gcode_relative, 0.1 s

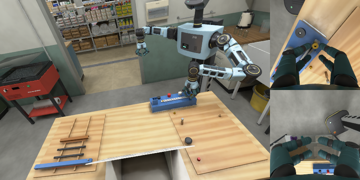R 362 -340 235, 0 0 -100, -87 50 0, 13, tips 19 -15 109, 19 14 109, -19 15 109, -19 -15 109. L 386 230 94, 0 0 -100, -11 99 0, 20, tips 18 18 131, 19 -18 131, -19 -18 131, -19 18 131. Base. Camera 1083 678 770, -39 -70 -60, -81 57 -14

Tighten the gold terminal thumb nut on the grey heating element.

T1 G91 G1 X0.0 Y0.0 Z0.0 A0.0 B0.0 C0.0 S12.5
T2 G91 G1 X0.5 Y-0.2 Z0.3 A0.0 B0.0 C-1.2 S11.1
T2 M100 (thumb) 0.0 -2.5 0.0
T2 M100 (index) 0.0 2.5 0.0
T2 M100 (middle) 0.0 2.7 0.0
T2 M100 (ring) 0.0 -2.6 0.0
